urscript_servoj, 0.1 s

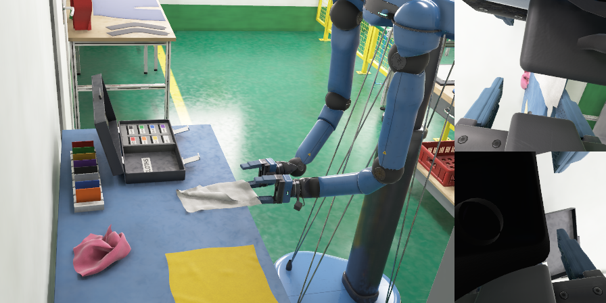R joints -37 -17 73 -136 -42 55, 438 -79 37, 99 16 -2, 2 0 100, 74. L joints -59 -10 67 -109 -62 38, 414 16 38, 100 -5 -1, -1 0 -100, 75. Torso joints 745. Base. Camera 960 1518 1102, -24 -83 -50, -97 23 8
servoj([-0.6382, -0.2958, 1.2681, -2.3781, -0.7322, 0.9683]) # right
rq_move(54) # right
servoj([-1.0355, -0.1785, 1.1725, -1.9076, -1.0793, 0.6625]) # left
rq_move(53) # left
set_torso([0.745])
set_base([0.000, 0.000, 0.0000])

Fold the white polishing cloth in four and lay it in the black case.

servoj([-0.6384, -0.2781, 1.2202, -2.4002, -0.7543, 0.9988]) # right
rq_move(73) # right
servoj([-1.0352, -0.1612, 1.1228, -1.9229, -1.0901, 0.6970]) # left
rq_move(62) # left
